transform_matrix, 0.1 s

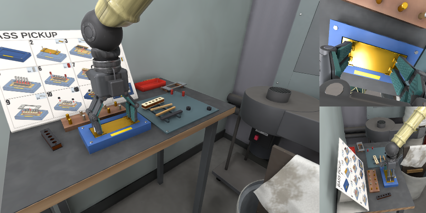R 798 -305 32, 0 -1 -100, -25 -97 1, 91. Camera 455 -71 274, 55 -71 -44, -79 -62 1
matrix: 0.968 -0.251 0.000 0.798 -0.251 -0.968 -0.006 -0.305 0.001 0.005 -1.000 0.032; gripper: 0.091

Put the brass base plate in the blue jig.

matrix: 0.968 -0.251 0.000 0.798 -0.251 -0.968 -0.005 -0.305 0.001 0.005 -1.000 0.032; gripper: 0.106
